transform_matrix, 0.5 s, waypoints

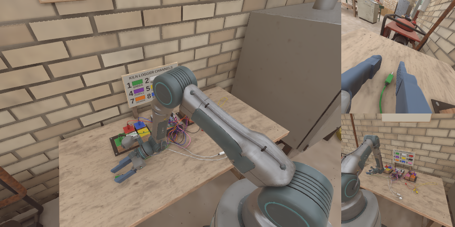R 550 345 57, 12 92 -37, 99 -8 12, 41. Base. Camera 45 324 760, 66 -40 -64, -54 -84 -3
matrix: -0.075 0.990 0.121 0.550 0.385 -0.083 0.919 0.345 0.920 0.115 -0.375 0.057; gripper: 0.041
base: 0.000 0.000 0.000

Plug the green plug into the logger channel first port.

matrix: -0.032 0.976 0.218 0.553 0.392 -0.188 0.901 0.342 0.919 0.114 -0.376 0.021; gripper: 0.022
